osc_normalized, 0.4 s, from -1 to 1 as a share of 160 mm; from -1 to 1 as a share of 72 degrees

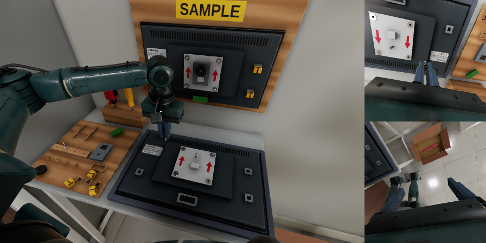R 305 -325 317, 0 -1 -100, 0 -100 1, 110. L 439 242 140, -1 0 -100, -12 99 0, 8. Base. Head 24 41. Camera 106 34 531, 69 31 -66, 41 -91 0

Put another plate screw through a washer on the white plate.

[0.000, 0.000, 0.000, 0.000, 0.000, 0.000, -1.00, 0.127, -0.285, -0.135, 0.000, 0.000, 0.000, 0.91, 0.000, 0.000, 0.000, 0.000, 0.000]
